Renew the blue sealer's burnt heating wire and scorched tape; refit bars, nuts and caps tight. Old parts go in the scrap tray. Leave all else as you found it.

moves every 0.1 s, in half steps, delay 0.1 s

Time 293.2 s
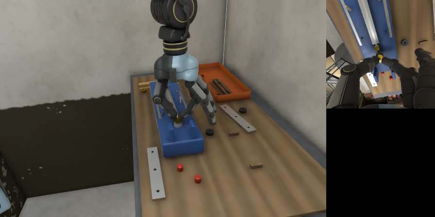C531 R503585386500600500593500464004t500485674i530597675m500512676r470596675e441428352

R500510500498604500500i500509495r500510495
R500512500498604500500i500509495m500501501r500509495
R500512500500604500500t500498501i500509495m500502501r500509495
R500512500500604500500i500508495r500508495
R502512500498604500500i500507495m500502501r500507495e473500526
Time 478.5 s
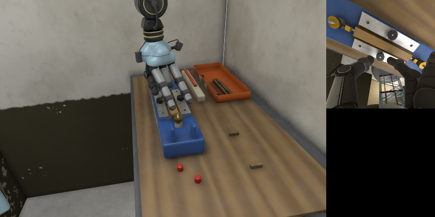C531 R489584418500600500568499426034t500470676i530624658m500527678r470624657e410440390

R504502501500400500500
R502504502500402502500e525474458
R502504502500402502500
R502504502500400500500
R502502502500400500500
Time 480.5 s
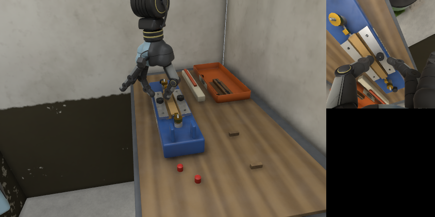C531 R489584418500600500403500526034t500470676i530624658m500527678r470624657e443431357

R500510500500434500500
R502518502
R502522502500496502500
R501522504e493498503
R500514502
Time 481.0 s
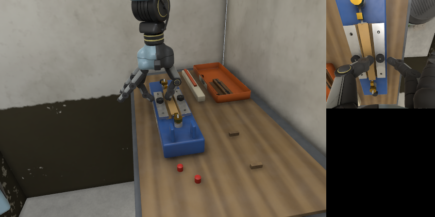C531 R489587418500600500400500496033t500470676i530624658m500527678r470624657e447433356

R500510502
hold
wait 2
Rt500504500m500496500
hold
Rm500496500
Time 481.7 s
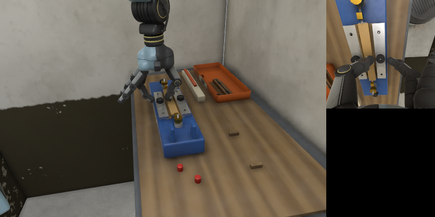C531 R489587418500600500400500497031t500471676i530624658m500525678r470624657e447433357

Rt500504500m500496500
Rt500504500m500496500
Rt500504500m500496500
Rt500504500m500501500
Rt500504500
Rt500504500
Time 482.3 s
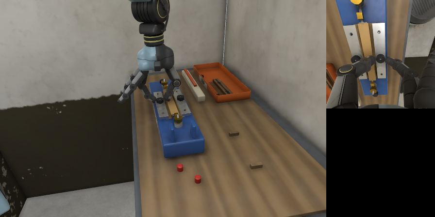C531 R489587418501600500400501496023t500476676i530624658m500523678r470624657e447433357

Rt500505500
hold
Rt500501500
Rt500505498i500499501m500491497r500498502
Rt500511495i500496504m500482493r500493506
Rt500517493i500492507m500475489r500493506
R498510502500504502500i500491507m500477491r500492506
R498508502500534502500t500514495i500492506m500479492r500492506
R498508502500574502500t500510497i500493505m500485495r500492506
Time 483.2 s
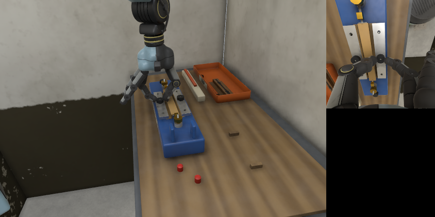C531 R489588418500600500400500500017t500479675i530615665m500519676r470616664e446433357

R500508502500598502500t500507498i500494504m500492497r500492505
R500508500500604502500t500503500i500497502m500498500r500496503
R500510500500606502500t500504499i500501499r500499500
R500510502500606500500t500504499r500503498
R496510499500600502500i500503498m500496499r500505497e455494527
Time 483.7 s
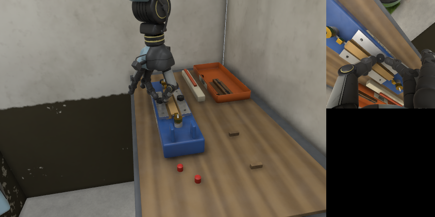C531 R490588418500600501436500577019t500478675i530610668m500520677r470608669e439433364

R494508501500566502500i500503498m500495499r500505497e465492516
R498506502498528500500t500506498i500501499m500494498r500501499e481492503
Rt500507498i500499500m500493498r500501499
Ri500498501m500492497r500499500
Rt500506498m500493498r500498501
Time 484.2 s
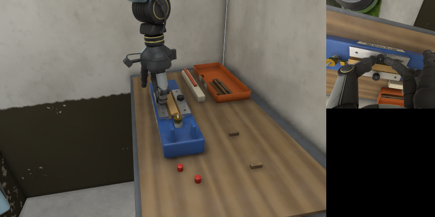C531 R489588418501600500470500596019t500477675i530612667m500520677r470613666e435433368

Rt500502499i500501500m500497499r500499501
Rt500499500m500501500r500501500
hold
Rt500499500m500501500
Rt500499500m500501500
Rt500498500m500502500
R502492502
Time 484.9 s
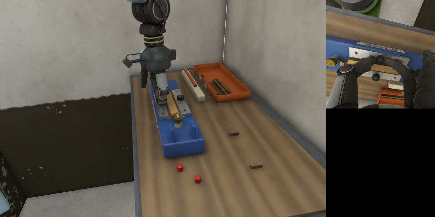C531 R489588418500600500471500596024t500475676i530613667m500522677r470613667e435433368

R502478502
R502468502i500502498r500502498
R502472502i500507495m500501500r500507495
R502484502i500509493r500509493
Rt500499500i500508493m500502501r500508493
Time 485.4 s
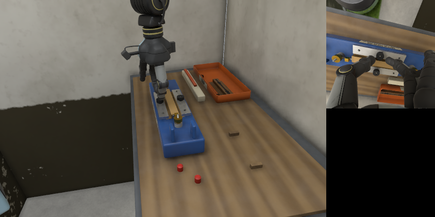C531 R489581418500600500471500596026t500474676i530619662m500524677r470619662e433430364

Ri500505495r500505495
Ri500504497
Rr500503498
hold
R502494498m500499500
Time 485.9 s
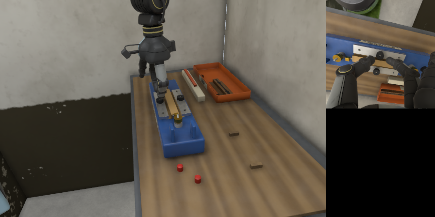C531 R489581418500600500471500596029t500473676i530625657m500525678r470625657e433430364

R506474491500496500500t500504499i500498502m500493498r500498502
R511464469500486500500t500501500i500500499m500499500r500499500
R521476435500472502500t500503500i500500499m500496499
R531494408500462502500t500500501i500501499m500502501r500501499
R537502397500458500500i500503497r500503497
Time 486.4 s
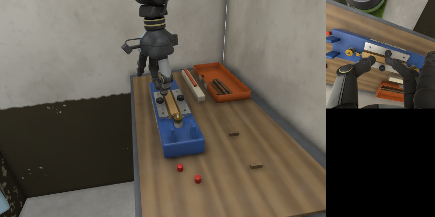C531 R493575405500600500454500589023t500475676i530621661m500521677r470620661e433425354

R535502396500456500500i500503497r500503497
R536502394498456500500i500505496r500505496
R538504395498456500500r500503497e500482441
R536504394498456500500e499484443
R536504394498456500500i500503497r500505496e500486441
